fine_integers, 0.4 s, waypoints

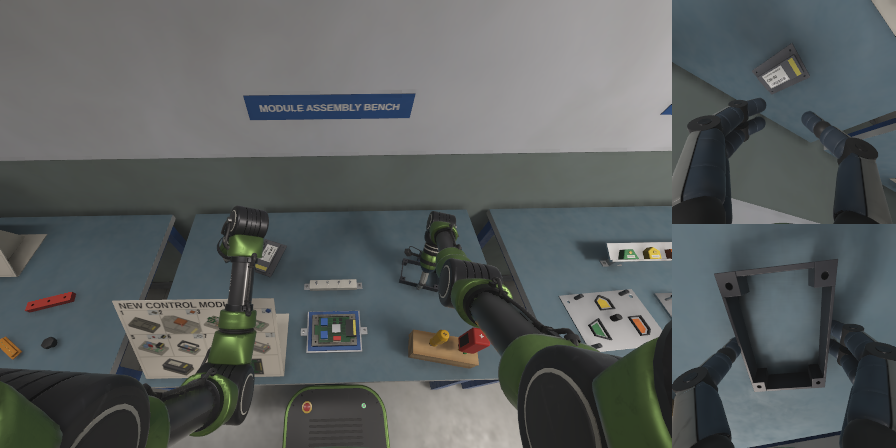R 539 -326 24, 0 1 -100, 96 -29 0, 89, tips 0 -53 146, 12 52 147, -12 52 147. L 534 260 228, 39 3 -92, -49 86 -18, 39, tips 0 28 145, 12 -28 146, -12 -28 146. Base. Camera 107 -2 968, 58 -1 -82, -2 -100 0
53884,-32635,2356,-25233,-18626,-45,8855,0,-5331,14567,1151,5227,14662,-1151,5242,14674,53406,25990,22841,-7454,26386,-1077,3921,0,2849,14535,1151,-2766,14637,-1152,-2797,14619,0,0,0

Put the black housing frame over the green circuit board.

52889,-31126,5658,-24945,-21582,-2141,7356,0,-3598,14555,1151,3740,14666,-1151,3731,14674,53388,25974,22857,-7453,26385,-1078,3974,0,2912,14527,1152,-2773,14631,-1151,-2805,14613,8,8,3
